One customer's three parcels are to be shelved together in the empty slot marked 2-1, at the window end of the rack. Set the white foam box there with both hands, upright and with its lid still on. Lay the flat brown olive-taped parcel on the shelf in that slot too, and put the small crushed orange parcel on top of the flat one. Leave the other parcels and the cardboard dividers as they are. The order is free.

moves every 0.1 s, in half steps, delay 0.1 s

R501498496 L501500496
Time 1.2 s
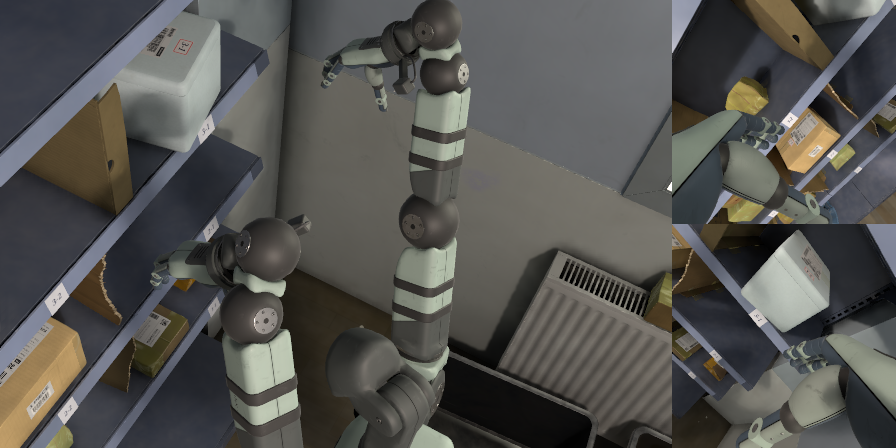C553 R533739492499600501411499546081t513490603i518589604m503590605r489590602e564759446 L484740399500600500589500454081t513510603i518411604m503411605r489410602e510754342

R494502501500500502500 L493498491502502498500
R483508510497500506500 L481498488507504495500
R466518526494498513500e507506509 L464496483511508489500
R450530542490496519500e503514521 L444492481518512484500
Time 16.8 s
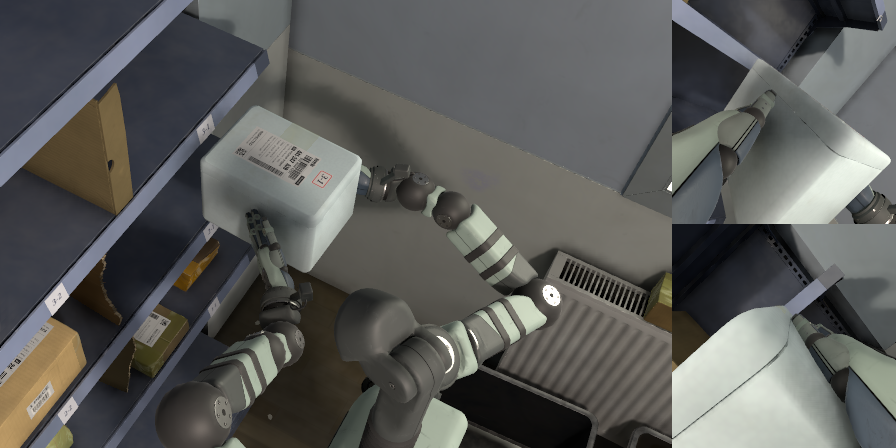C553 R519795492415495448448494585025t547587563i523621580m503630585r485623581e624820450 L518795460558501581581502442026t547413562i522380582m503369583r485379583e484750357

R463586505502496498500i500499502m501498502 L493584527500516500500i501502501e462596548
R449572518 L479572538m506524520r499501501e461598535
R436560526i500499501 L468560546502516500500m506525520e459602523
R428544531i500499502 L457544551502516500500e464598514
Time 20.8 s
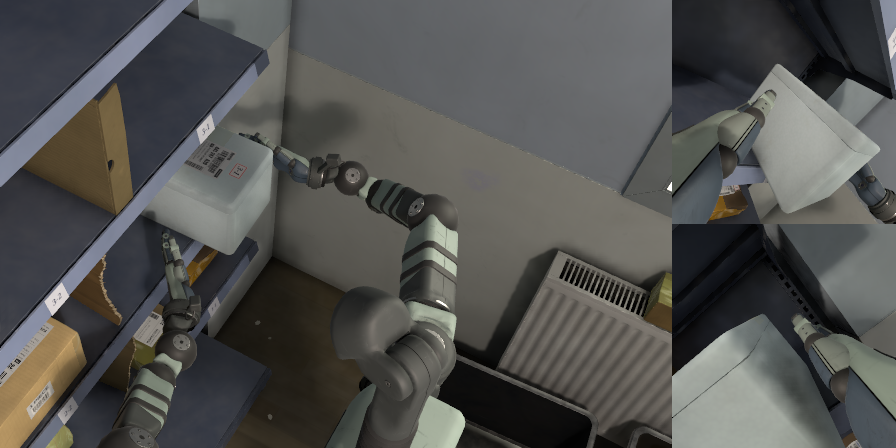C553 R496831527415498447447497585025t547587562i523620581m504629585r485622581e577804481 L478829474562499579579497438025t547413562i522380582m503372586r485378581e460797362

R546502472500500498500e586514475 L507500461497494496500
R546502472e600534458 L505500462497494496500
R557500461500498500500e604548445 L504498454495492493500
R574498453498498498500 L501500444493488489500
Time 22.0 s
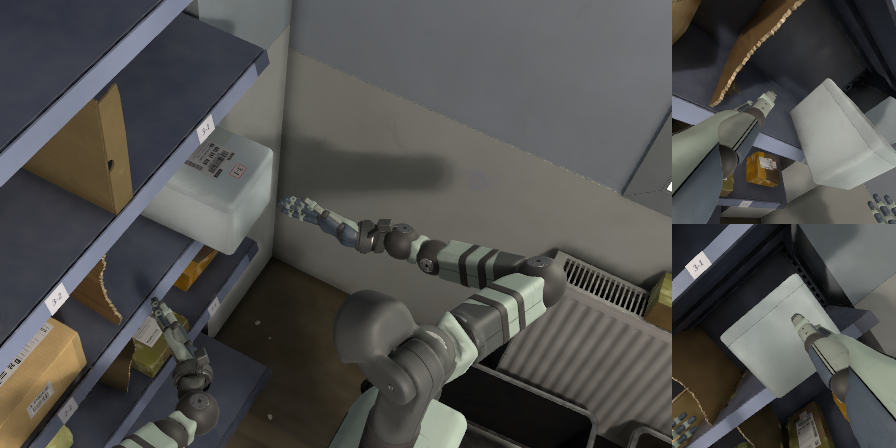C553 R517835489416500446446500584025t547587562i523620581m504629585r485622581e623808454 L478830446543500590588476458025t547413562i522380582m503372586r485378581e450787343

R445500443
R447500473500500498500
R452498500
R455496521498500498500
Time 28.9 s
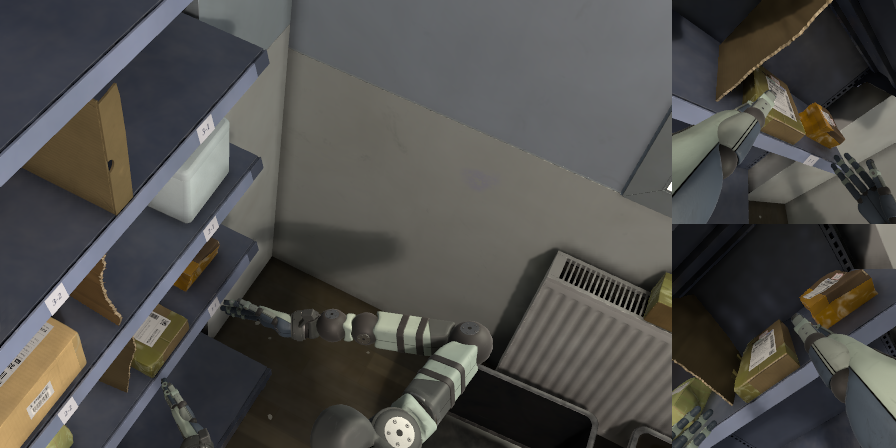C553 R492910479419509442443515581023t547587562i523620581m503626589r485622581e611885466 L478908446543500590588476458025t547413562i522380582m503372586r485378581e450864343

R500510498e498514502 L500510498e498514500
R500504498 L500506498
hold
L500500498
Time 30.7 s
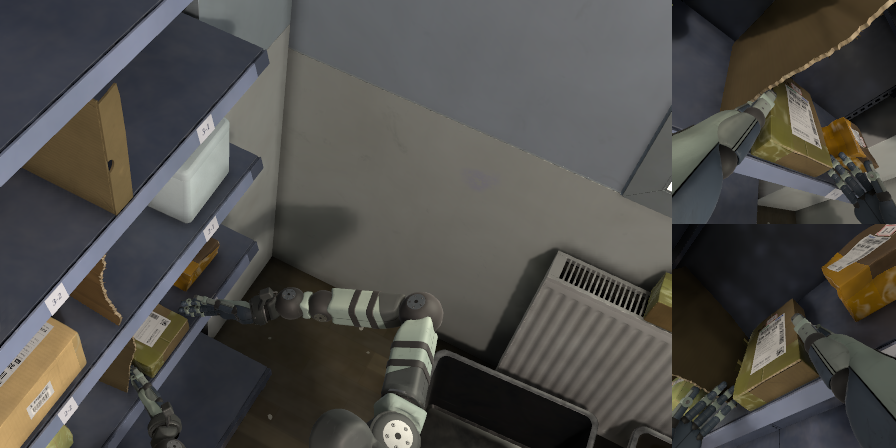C553 R471915484433507426430525567023t547587562i523620581m503626589r485622581e585881480 L458913459537504593588466466024t547413562i522380582m503372586r485378581e451869346

R490500483 L512498520i501499499
R494500481 L514500516
R496500481m500502497 L515500512
R502500482 L517500506r500501501
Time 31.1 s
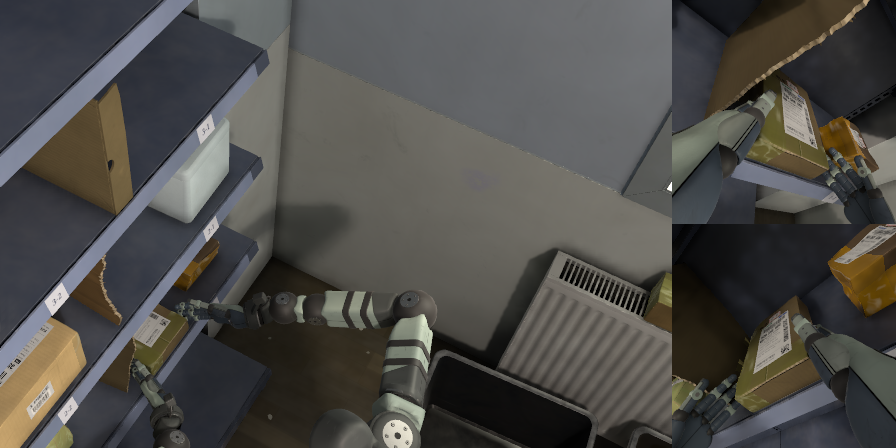C553 R468915481432507427431525568024t547587562i523620581m504628587r485622581e582881480 L459913463536504593588467467026t547413562i523379581m504369583r485377581e452870349

R510498481m500499500r500499500 L524498499m499503503r500501501
R525498477m499497503 L537498493m499503504r499502502
R540498473m499497503r499499501 L550498486r499502502
R546496470m498496503r499499501 L557498481
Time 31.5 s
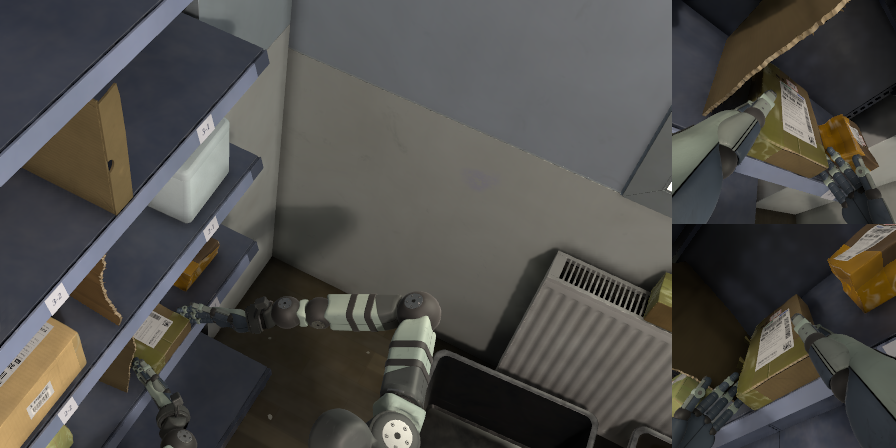C553 R470916479431507428431525568026t547587562i523620581m505631584r486623581e586881480 L463913463535505594589467468027t547413562i523379581m505368581r486376580e453870350

R546496468m498498500r499500500 L559496481m498505506r499502501
R546496468r499499501 L557496483m498506507r499503502
R542496471m498496502r499499500 L553498482m498506508r499502501
R533498476r499498501 L542498485m499506507r499503502
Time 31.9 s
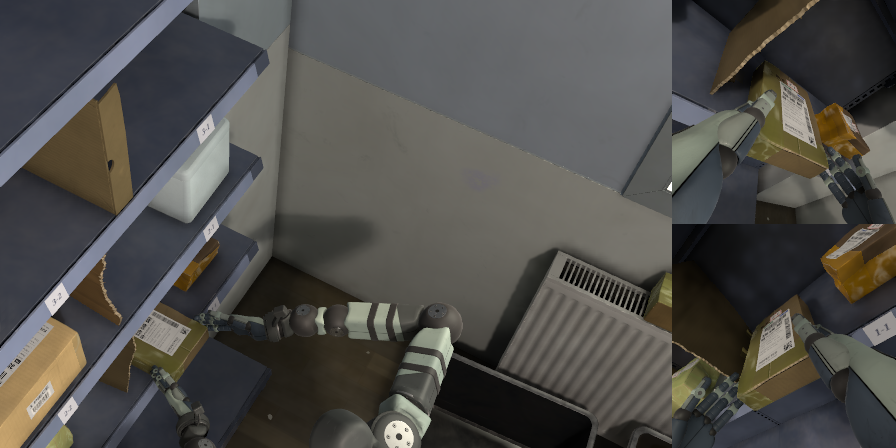C553 R481916475431508428432525569026t547587562i523620581m504631582r485623580e597885475 L473913458535505594589467469027t547413562i523379581m504368581r485377581e453868350

R524498483r499498501 L528496487m499507508r499502500
R516496498r500498500 L510496483m499508509r499503501
R513496510m500497504r500498501 L497496477m499508508r500501499
R512496520m500497504r500499499 L485496472m499506507
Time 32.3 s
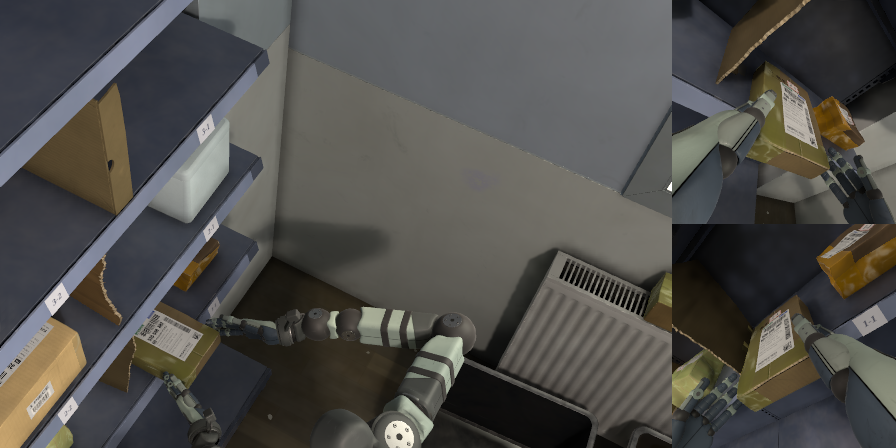C553 R486915473431508428431525568025t547587562i523620581m503629583r485623581e603887472 L478913455535505593589467468025t547413562i523379581m503371585r484380583e453868350

R511496524500500500500m501500502r500500499 L482498469m500502502r501500501
R502496518502504502500r501499501 L487498476502502502500m501496496
R489496511504510502500m501502499r501499502 L494500485503502504500m501495495
R467498506508518503500 L495504491507504511500m501496495r500499500
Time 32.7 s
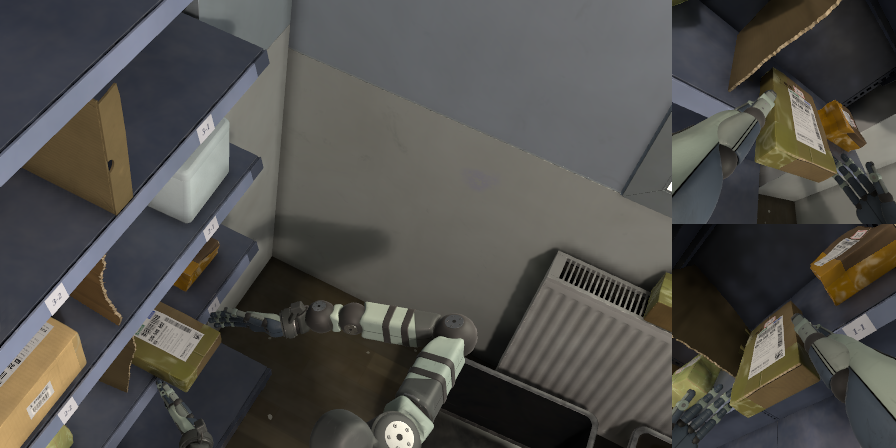C553 R488915478431507428431524568024t547587562i523620581m503628586r485621581e604887471 L475913449537504593588467466023t547413562i523379581m503376591r485380582e451866345

R449498504509524505500 L495506495510506515500
R436500508509524505500r500501500 L486506502510506515500m500498498r500499499
R432504514507522505500 L474508511508506513500m500498497
R431506520503514504500r500501499 L459508521507504509500m500498497
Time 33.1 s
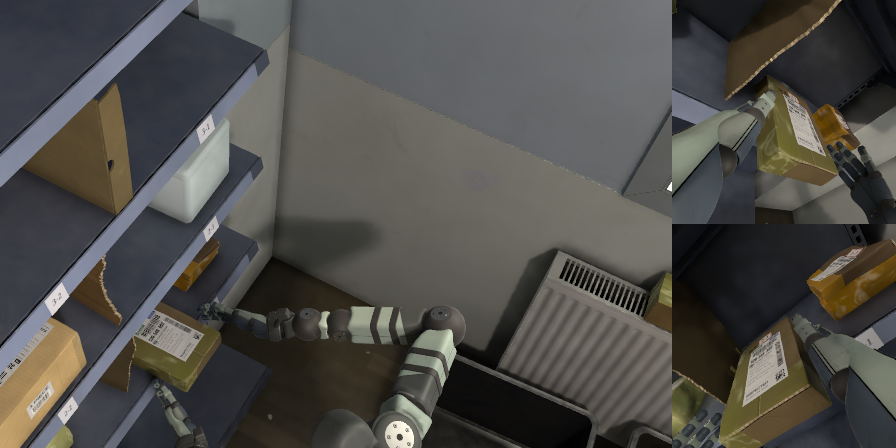C553 R477915480421509440442518579025t547587562i523620581m504629585r486621583e596884476 L473914449540502592590478461024t547413562i523379581m504373588r485379582e451868346

R437508520502506502500 L454508526
R450506510 L466508528m500498497
R466504498500502500500 L485506526m500498497
R481502490 L501502522
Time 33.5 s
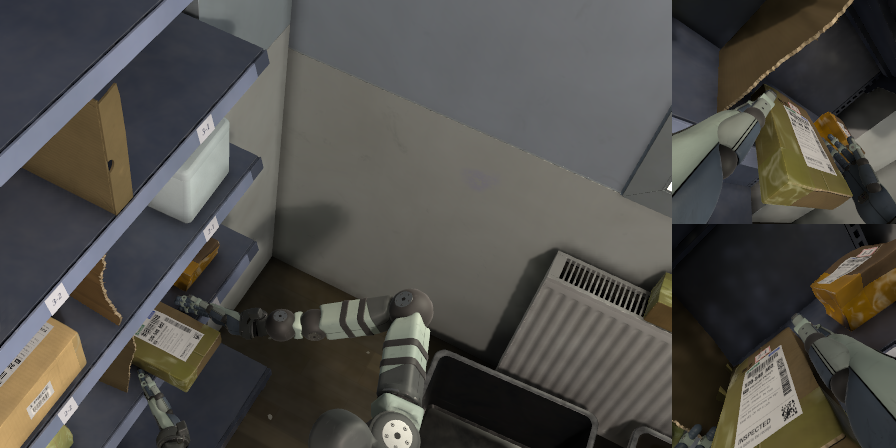C553 R463917484417509445447515583025t547587562i523620581m504629585r485621582e579880481 L464916455542501591590482459024t547413562i523379581m504373589r485379582e452872349

R488500482 L512498520
R490498481 L516498518
R492498481 L516498516
R494498481e494504503 L515498512
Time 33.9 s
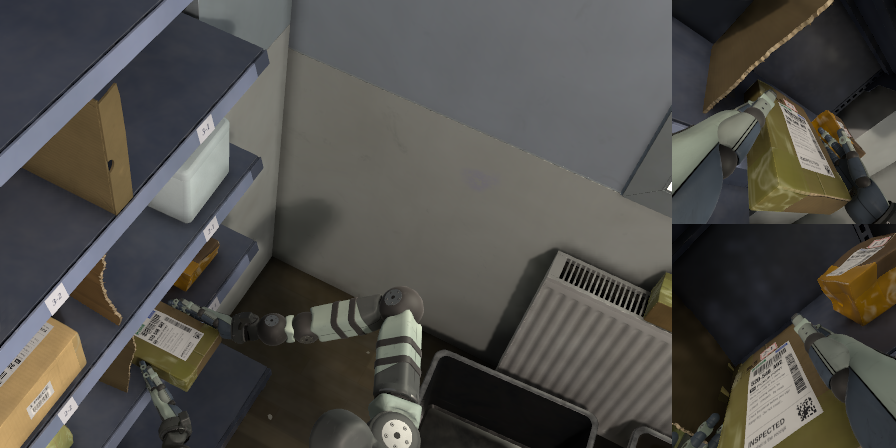C553 R460918482416508446448515584025t547587562i523620581m504630584r485623580e575880482 L465916460541501591590482460025t547413562i523379581m504372587r485379582e453873352

R494498483m500497504r499498502e492506503 L513498510m499500500
Rr500496505 Lm500502502
Lm499502502r500501502
Rm500494507r500495507 Lr500501502
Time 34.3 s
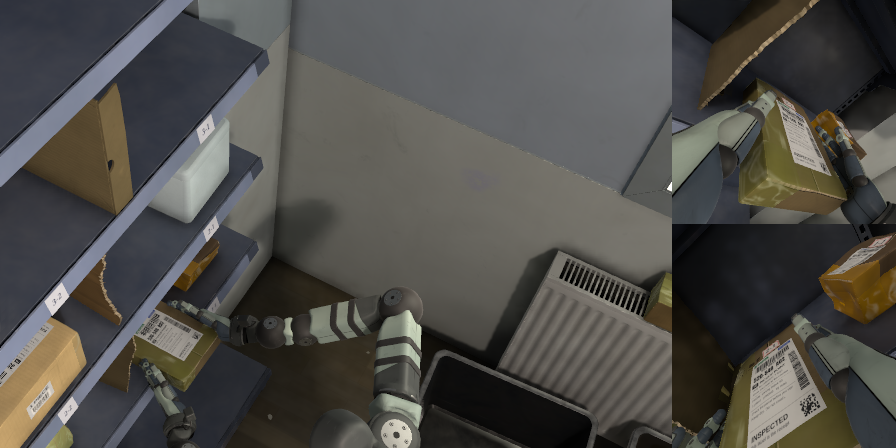C553 R459918481416509447449515585026t547587562i523620581m504632582r485625577e575881482 L466917461539502592591483462027t547413562i523379581m504367581r485377579e454873353

Lm499503503r500502503
Rm500493507r499495506 Lm499504503r500502502
R498496486m500494507 L510496503m499504504
R496492485m500493507 L509490505m499505505r500502503
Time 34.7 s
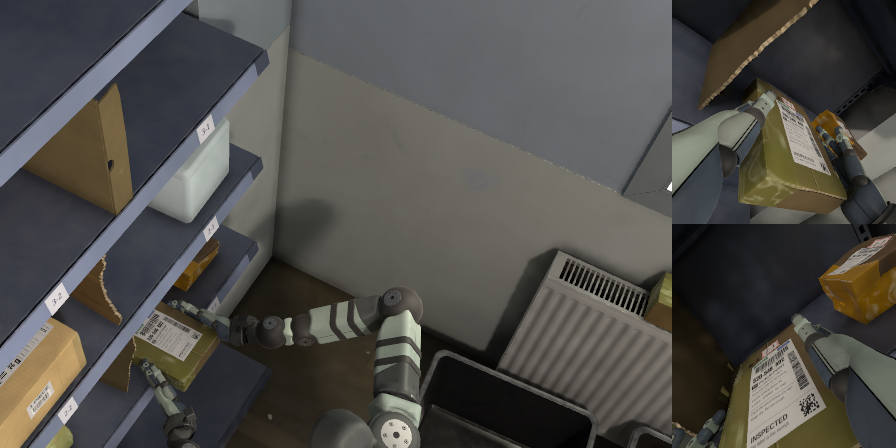C553 R459918481415509448449515585026t547587562i523620581m504631583r485624579e575881482 L466917461539502592591483462028t547413562i523379581m504367580r485376579e454873353

R496480485m500494507r499494507 L507478505m499507506r500504505
R498466486r500493508 L508468503m500508508
R498464486m501494507 L508466503m502509510r502507508
R498472486m501493508r501493508 L510470503m502509510
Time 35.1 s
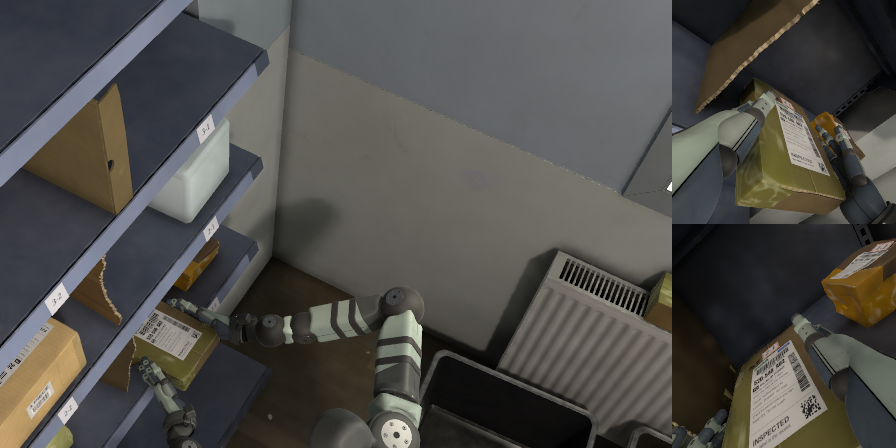C553 R459915481415509448449515585026t547587562i523620581m503631583r484624579e576880482 L466914462539502592591482462027t547413562i523379581m502367578r483375578e454871353

R498484486m501492508r501492509 L509480505504506501500m503509511r503506507
Rm501492508 Lm503509511r503507507
Rm501492508 Lm503509511
Rm501492508 Lm503509511r504506507
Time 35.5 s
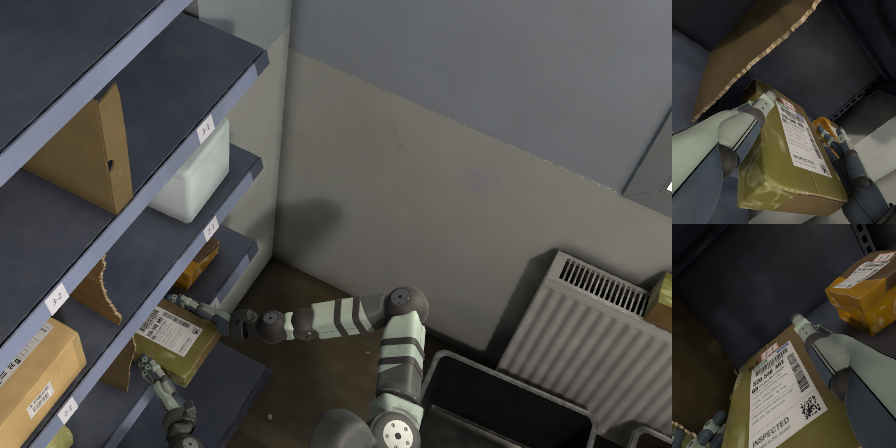C553 R459912481415509448450515585025t547587562i523620581m503630584r485623580e578879481 L466911462538502593591482463027t547413562i523379581m502369580r484377580e454869352

R498494482m501492509 L514492504m503509511r504506507
R507490477r501492508 L522488501504510501500m503510511
R522484472 L537482495504512501500m503510511
R543474465500494502500 L558474485504514501500m503509510
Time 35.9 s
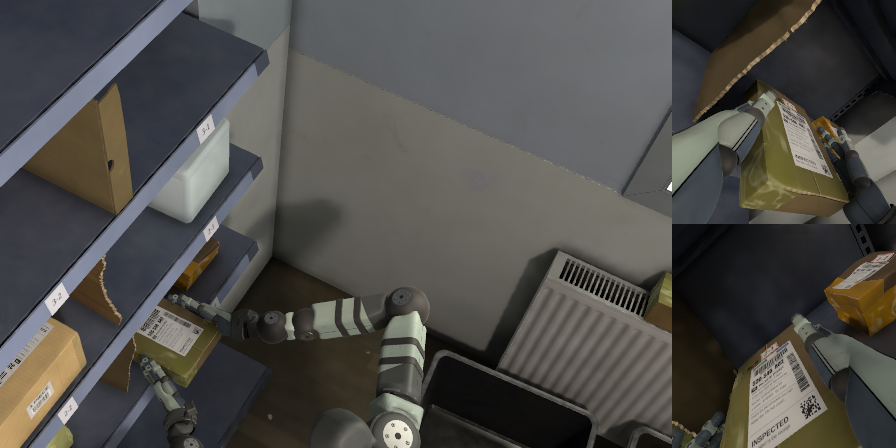C553 R460911481415509448450515585025t547587562i523620581m503630584r485623580e579879481 L467910461538502593591483463026t547413562i523379581m503369582r485378581e454868352

R560466459499494504500m502492509r501491509 L575466479506516501500m502509511
R570458456m502492508r501491509 L584458476506518499500m502510512
R574454459499492504500m502493508 L586452477506518499500m502511513
R573444463 L585444482506520499500m502514514
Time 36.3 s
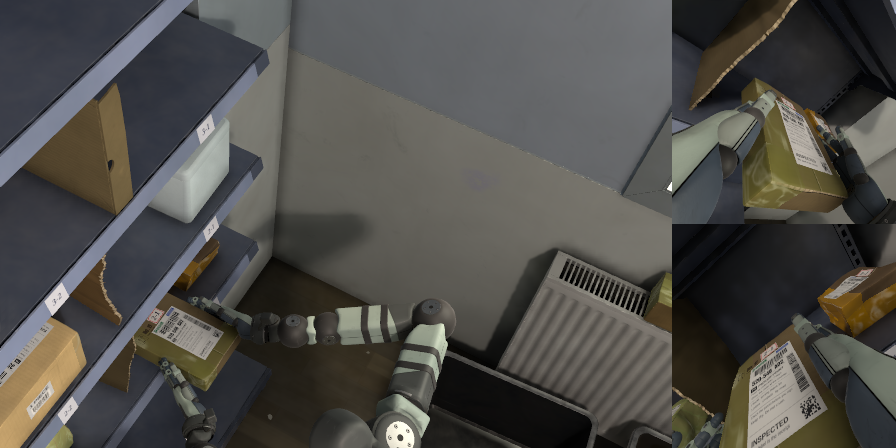C553 R473906477414509449450514586025t547587562i523620581m503630585r485622581e595884476 L479905455542502591590483459027t547413562i523379581m504368582r486378582e454863350

R571436467m502493507r501490509 L582434488506520499500m502514514r501506506
R566430470m502492508r501490510e558524453 L580428490504520499500m502515514
R562428472m501491509 L578424492504520499500
R554422471500490500500m501492507r501490510 L571416495504518499500r501504504e513464492
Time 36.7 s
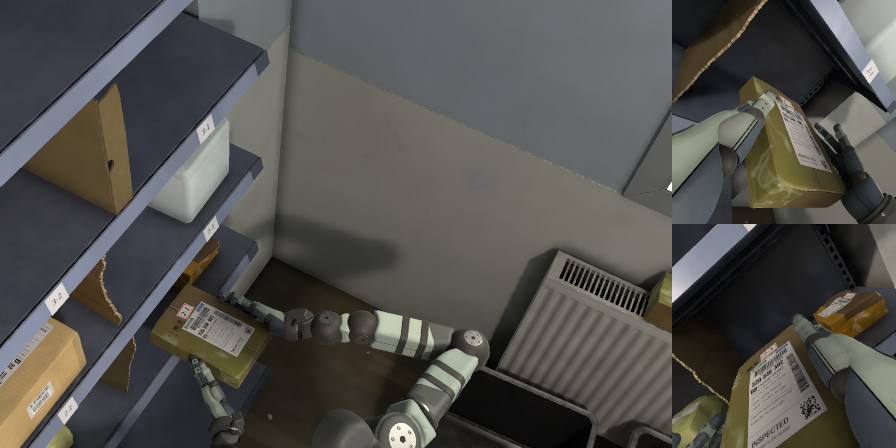C553 R489893474414508449451513586025t547587562i523620581m504629586r485622581e612892464 L494893450548500588587484453026t547413562i523379581m504370584r486380584e456855349

R546414472m501491508r501491509 L563408500504516499500m502514513r501503503
R536408472m501493507 L552400501
R526402473m501492507 L546396502502514498500r501502502
R513398473m501493506 L536394501
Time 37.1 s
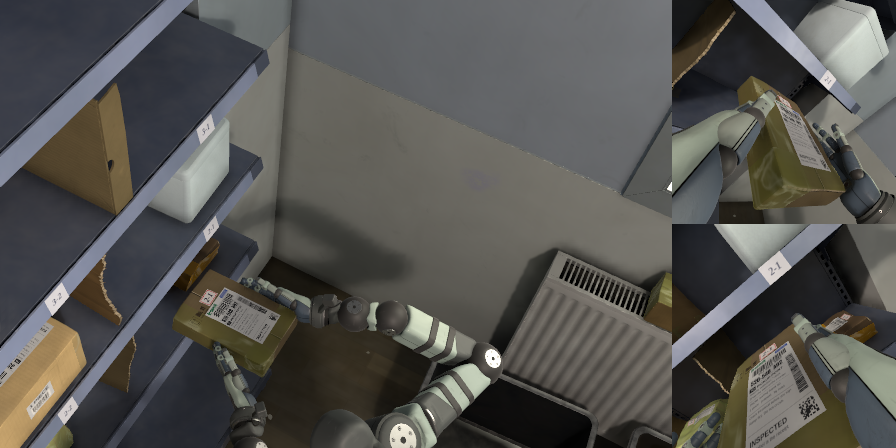C553 R501875473414508450451514586025t547587562i523620581m504629586r485621582e618894459 L505875448551499586585485450026t547413562i523379581m504371585r486381584e460845346

R505398474m501493506 L528392502r500501501
R499396476m501494505 L520390503m502514513
R493394475m501495504 L514392502r500501501
R479400475m501495503 L502398500m502515514
